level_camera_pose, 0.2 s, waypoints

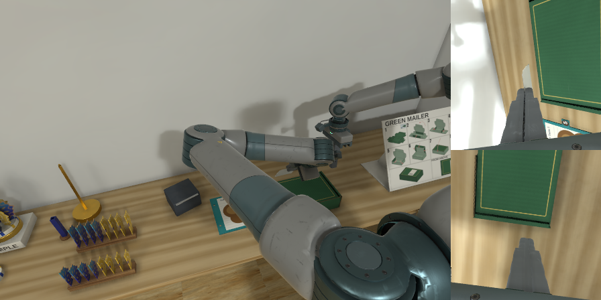R 385 737 826, 2 99 -10, -21 11 97, 0. L 192 676 752, -15 77 62, 19 64 -74, 0. Base. Camera 1645, -5 60 80, 100 8 0
R596684456502599490479511597000 L548669438485577562519564426000 B500500500

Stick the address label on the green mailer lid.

R596684456502599490479510597000 L564674438482578560523563426000 B500500499
